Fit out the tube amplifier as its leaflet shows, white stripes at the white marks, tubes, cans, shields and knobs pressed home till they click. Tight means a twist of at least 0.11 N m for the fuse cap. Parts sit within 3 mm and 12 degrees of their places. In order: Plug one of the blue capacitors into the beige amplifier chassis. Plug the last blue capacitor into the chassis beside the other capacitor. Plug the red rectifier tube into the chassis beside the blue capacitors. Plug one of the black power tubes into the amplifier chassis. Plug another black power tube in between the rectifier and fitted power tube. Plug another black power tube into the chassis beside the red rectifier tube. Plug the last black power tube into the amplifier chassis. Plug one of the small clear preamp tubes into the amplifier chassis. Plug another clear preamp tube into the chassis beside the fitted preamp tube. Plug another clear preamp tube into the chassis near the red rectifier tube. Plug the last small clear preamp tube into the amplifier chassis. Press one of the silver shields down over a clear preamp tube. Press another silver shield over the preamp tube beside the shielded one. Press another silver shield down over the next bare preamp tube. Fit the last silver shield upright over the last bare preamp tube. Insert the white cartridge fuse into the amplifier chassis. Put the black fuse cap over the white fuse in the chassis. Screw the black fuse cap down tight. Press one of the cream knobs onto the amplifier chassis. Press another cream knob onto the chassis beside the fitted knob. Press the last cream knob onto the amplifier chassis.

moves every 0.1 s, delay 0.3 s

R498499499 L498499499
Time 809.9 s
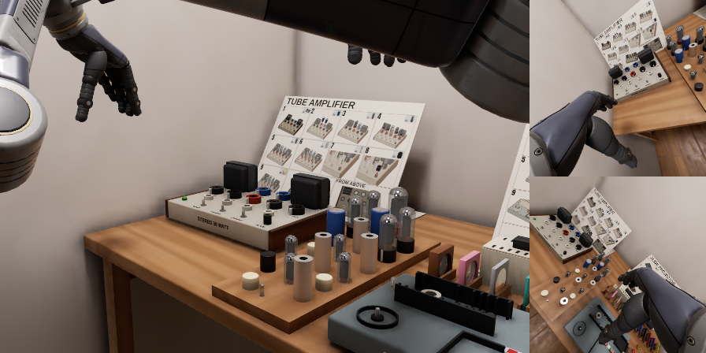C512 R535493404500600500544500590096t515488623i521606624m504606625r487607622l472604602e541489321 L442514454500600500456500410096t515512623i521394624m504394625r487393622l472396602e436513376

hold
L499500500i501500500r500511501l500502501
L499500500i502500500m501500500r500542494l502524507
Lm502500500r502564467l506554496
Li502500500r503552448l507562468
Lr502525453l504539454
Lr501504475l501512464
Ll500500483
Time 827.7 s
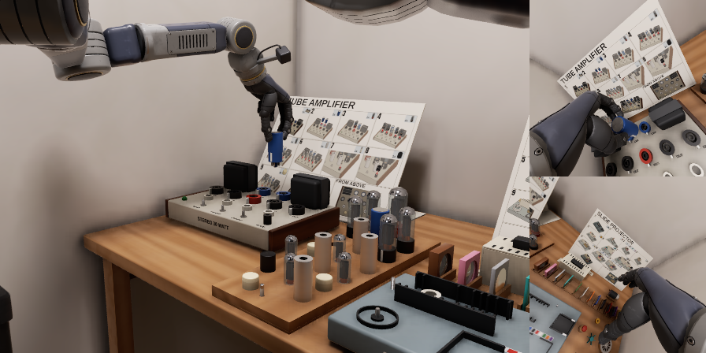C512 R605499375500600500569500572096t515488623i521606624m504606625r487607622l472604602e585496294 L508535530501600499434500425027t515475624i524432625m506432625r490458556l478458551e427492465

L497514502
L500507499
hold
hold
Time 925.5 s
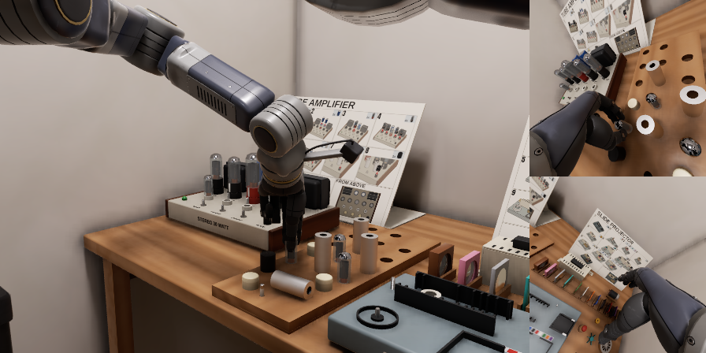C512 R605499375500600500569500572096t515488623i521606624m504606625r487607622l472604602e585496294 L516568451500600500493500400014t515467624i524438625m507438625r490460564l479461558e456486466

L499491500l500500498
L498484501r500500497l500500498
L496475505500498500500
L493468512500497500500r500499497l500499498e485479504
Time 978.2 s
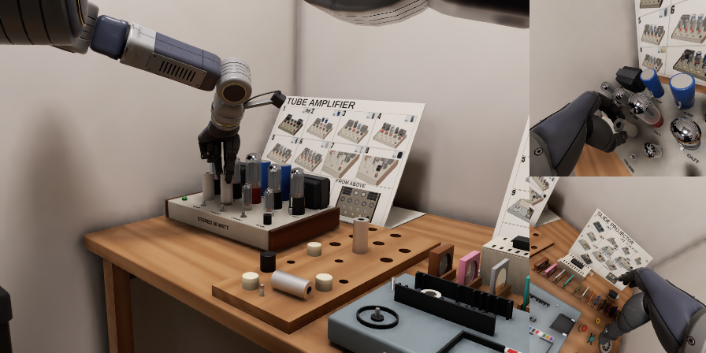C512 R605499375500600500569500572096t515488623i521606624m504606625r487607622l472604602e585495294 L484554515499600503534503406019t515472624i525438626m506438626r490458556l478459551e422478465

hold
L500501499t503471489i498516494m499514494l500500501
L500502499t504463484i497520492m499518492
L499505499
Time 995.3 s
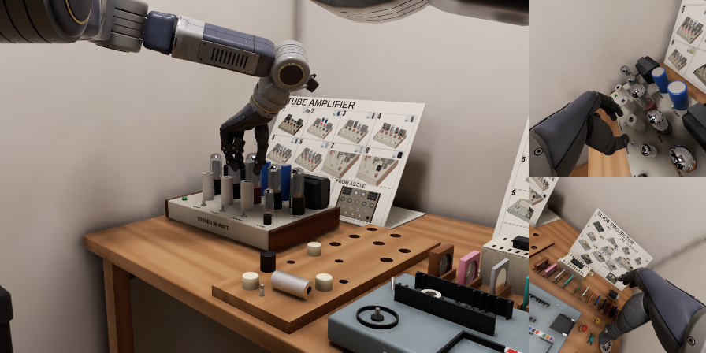C512 R605499375500600500569500573096t515488623i521606624m504606625r487607622l472604602e585495294 L496545495495600506570508429035t515478624i524429625m506429625r490460566l479460559e443476468

L505498463500516507500e522479496
L507502462500516507500e526489495
L509503464500516507500e528489494
L508504471500513506500e529489492
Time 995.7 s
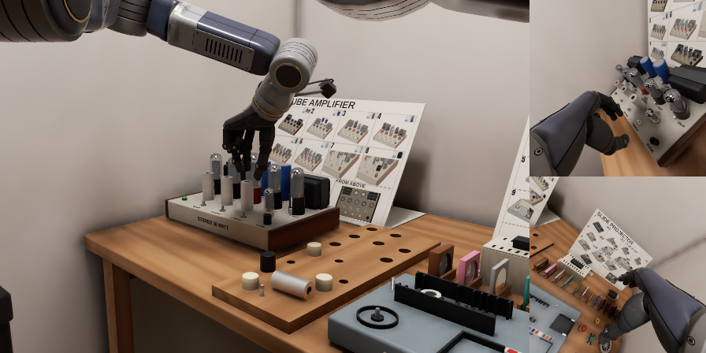C512 R605499375500600500569500572096t515488623i521606624m504606625r487607622l472604602e585495293 L498544478486599509548515414035t515478624i524429625m506429625r490460566l479460559e450468467

L507503477500510504500e522494494
L506502480500509503500e519500494
L505503479500510504500
L508504473500513505500
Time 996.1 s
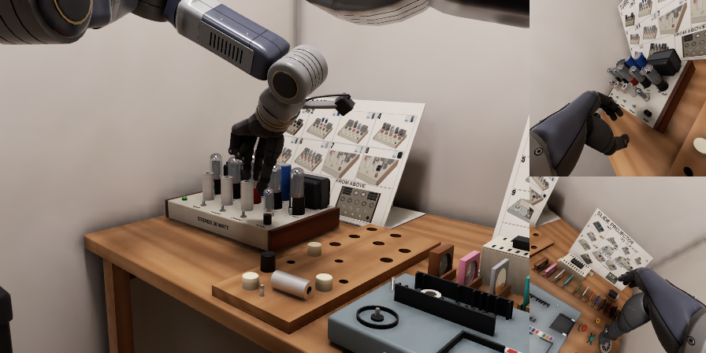C512 R605499375500600500569500572096t515488623i521606624m504606625r487607622l472604602e585495294 L502545464479597514527519406035t515478624i524429625m506429625r490460566l479460559e461463464

L510505466500515506500e530506489
L511506463500516507500e538498482
L511506463501516507500e539496479
L511505463501516507500e535503479
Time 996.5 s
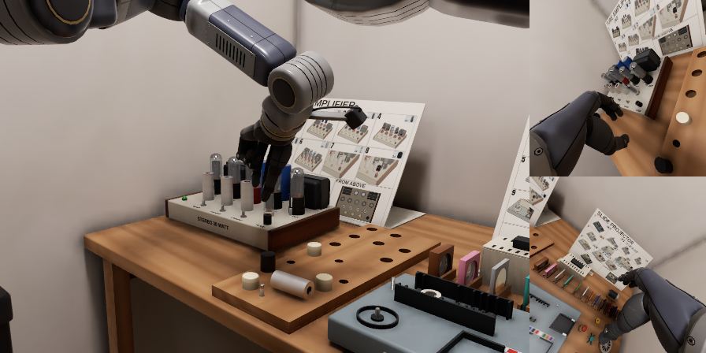C512 R605499375500600500569500573096t515488623i521606624m504606625r487607622l472604602e585495294 L505547453475595518508521402035t515478624i524429625m506429625r490460566l479460559e472465460

L511506463500516507500e531508480
L510506464500517507500e530508477
L510506466500516506500e529502474
L507507473500513505500e524496475
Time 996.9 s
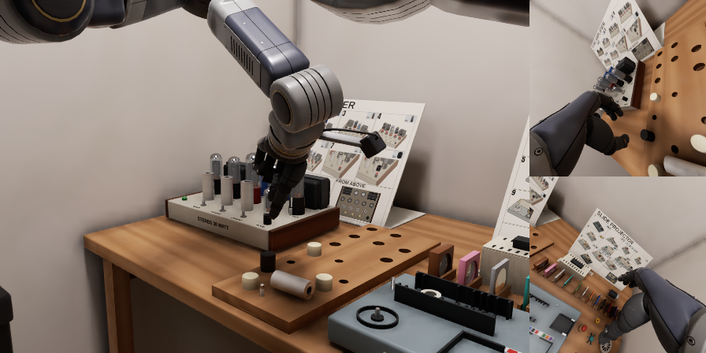C512 R605500375500600500569500572096t515488623i521606624m504606625r487607622l472604602e585495294 L511549437470592527481521404035t515478624i524429625m506429625r490460566l479460559e488466450

L505508482500510504500e517498481
L503508486500509504500
L502510487500509504500
L501519491500511504500
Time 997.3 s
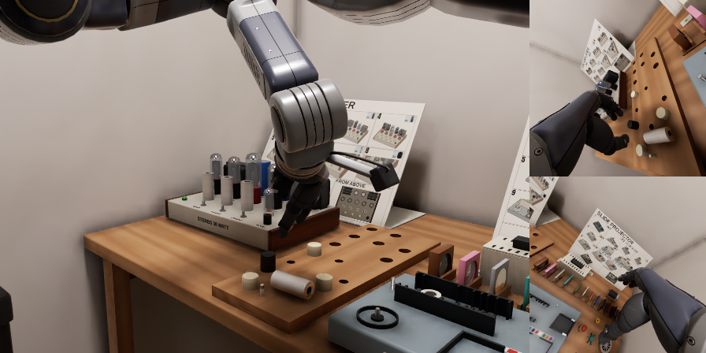C512 R605499375500600500569500573096t515488623i521606624m504606625r487607622l472604602e585495294 L515552424469589534458519411035t515478624i524429625m506429625r490460566l479460559e499466440

L500526496500513505500
L499521499500510504500
L499513499500506502500
hold
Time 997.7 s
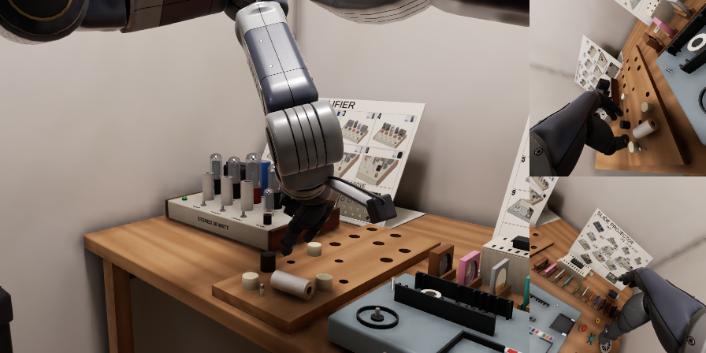C512 R605499375500600500569500572096t515488623i521606624m504606625r487607622l472604602e585495294 L516559419469586539443516419035t515478624i524429625m506429625r490460566l479460559e503472435

L498501500500501500500
hold
hold
hold
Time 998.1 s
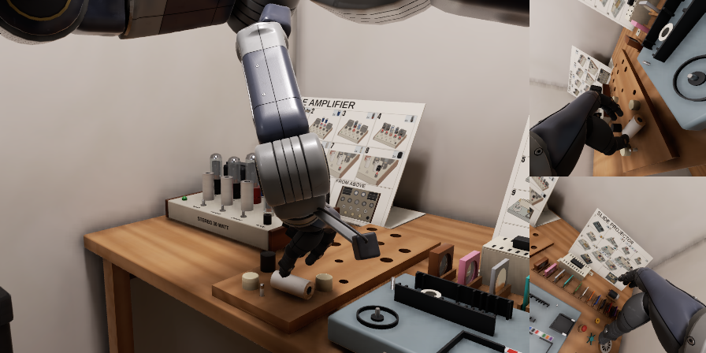C512 R605499375500600500569500572096t515488623i521606624m504606625r487607622l472604602e585495294 L516564419469585542436514424035t515478624i524429625m506429625r490460566l479460559e503474435

hold
L497507502
L496514504
L496515504
L496513503
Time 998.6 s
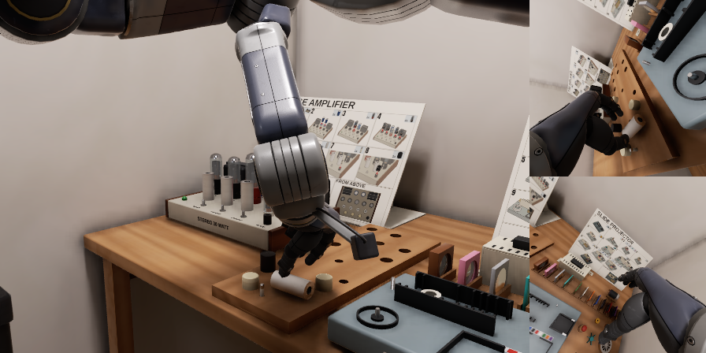C512 R605499375500600500569500572096t515488623i521606624m504606625r487607622l472604602e585495294 L516566420469585542436514424035t515478624i524429625m506429625r490460566l479460559e503475435

L496510503
L497507502
L498504501
hold
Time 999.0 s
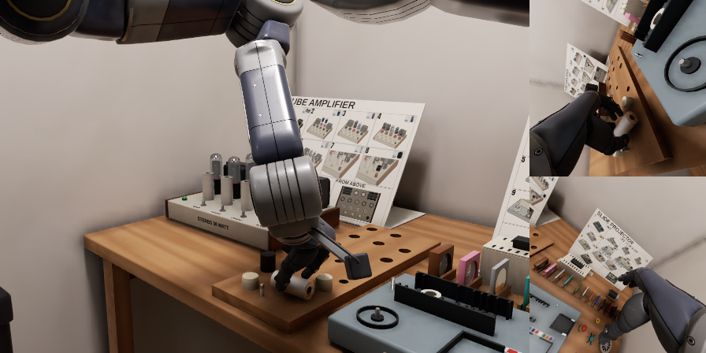C512 R605499375500600500569500572096t515488623i521606624m504606625r487607622l472604602e585495294 L515572421469585542436514424035t515478624i524429625m506429625r490460566l479460559e503479435

hold
Lt500496500i500504500m501503500
Lt500495500i500505500m501504500
Li500505500
Lt500496500i500505500m500504500
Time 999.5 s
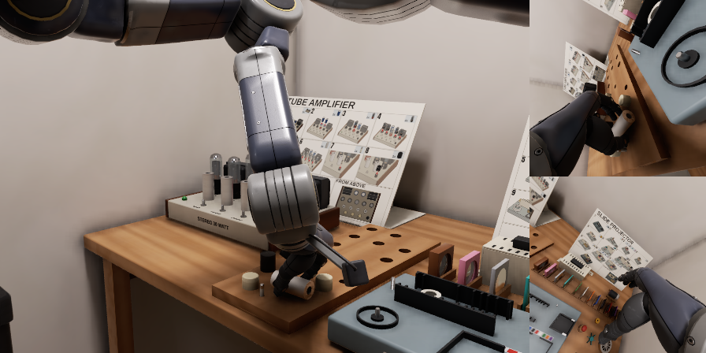C512 R605499375500600500569500572096t515488623i521606624m504606625r487607622l472604602e585495294 L514573422469585542436514424035t515478624i524429625m506429625r490460566l479460559e503480435

Lt500496500i500505500m500504500
Lt500499500i500503500m500504501
Lt500501500i500500499m500504501
Lt500495499i499503499m500501500
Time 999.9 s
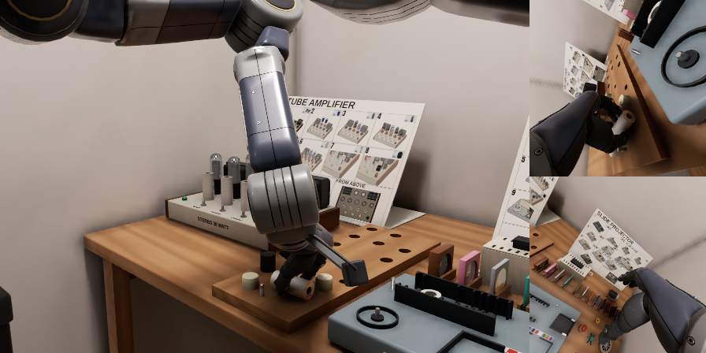C512 R605499375500600500569500572096t515488623i521606624m504606625r487607622l472604602e585495294 L514573421469585542436514424025t515474624i524434626m507434625r490460566l479460559e503480435

Lt501487497i499507498m499503498r500500498l500500498
Lt502479494i499510497m499506496r500500497
Lt502479493i499511497m499508496l501500497
L499499500t502480494r500500497
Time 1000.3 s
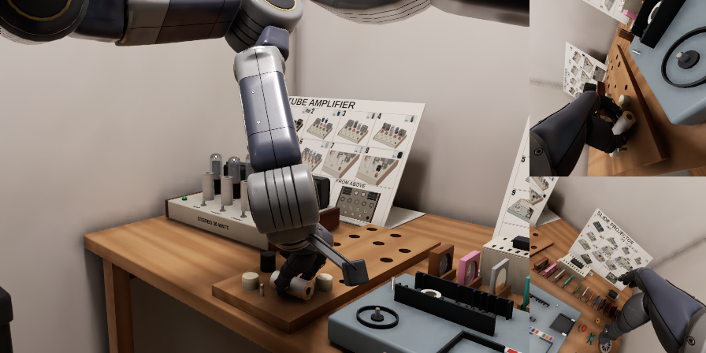C512 R605499375500600500569500572096t515488623i521606624m504606625r487607622l472604602e585495294 L514573422469585542436514424023t515474625i524436625m507436626r490460566l479460559e503480435

L499497500i498511497r500500497l501499498
L499495500m500508497l500500498
L499492500r500500497l500500498
L499485500499500498500
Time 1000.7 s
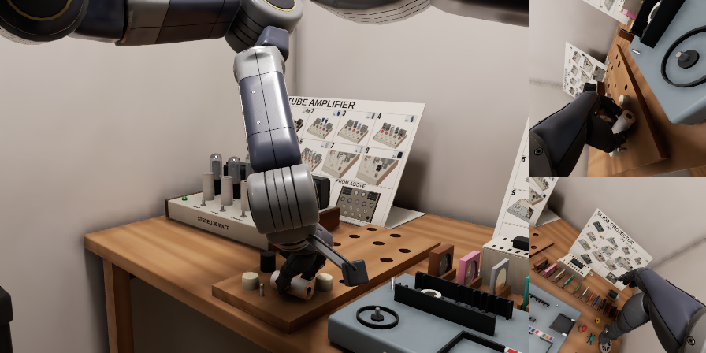C512 R605499375500600500569500572096t515488623i521606624m504606625r487607622l472604602e585495294 L514573421469585542436514424021t515472624i524436625m506436625r490460562l479460556e503480435

L499481502497500497500r500499497l500499498
L500484504493501494500
L500489505490502491500e481481520
L499493505491501491500r500499498l500499498e482485518
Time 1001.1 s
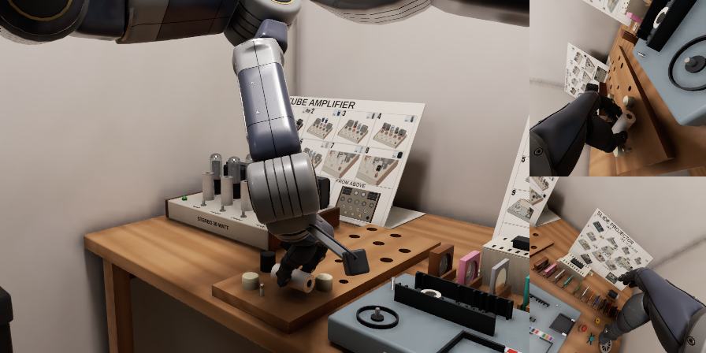C512 R605499375500600500569500572096t515488623i521606624m504606625r487607622l472604602e585495294 L515568421471586541436514424021t515472624i524436625m506436625r490460559l479460554e501475438

L499496505493501492500
L500497504493501493500e480499518
L499497504492501493500r499499499e473504523
L500496506490501490500
